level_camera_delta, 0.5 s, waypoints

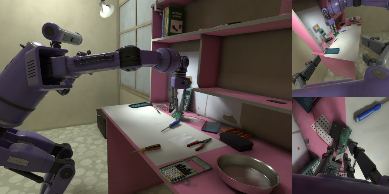R 196 260 976, 0 100 -5, -99 -1 -16, 34. L -324 80 1278, 73 36 -57, -63 5 -77, 128. Camera 328, 0 21 98, 100 -2 0

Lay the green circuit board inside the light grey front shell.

R501514500500500500500 L500500500
